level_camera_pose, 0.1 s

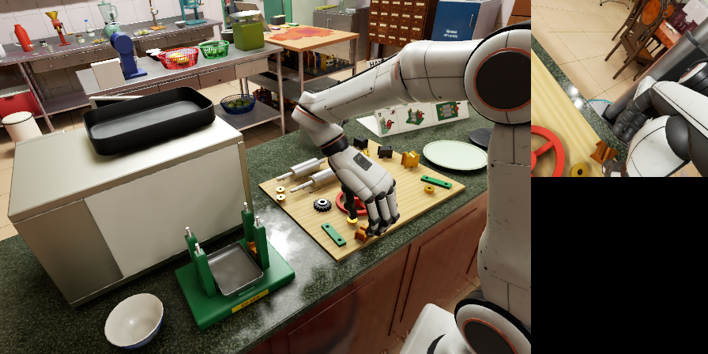R 202 549 601, 0 100 -1, 78 0 -63, 41, tips 21 35 177, 30 98 178, 5 98 178, -18 98 173, -39 101 155. Base. Camera 626, -5 56 83, 100 9 0
R550637400500600499578500437041t500500500i500500500m500500500r500500500l500500500 B500500500

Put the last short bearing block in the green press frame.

R550638400500600499578500437041
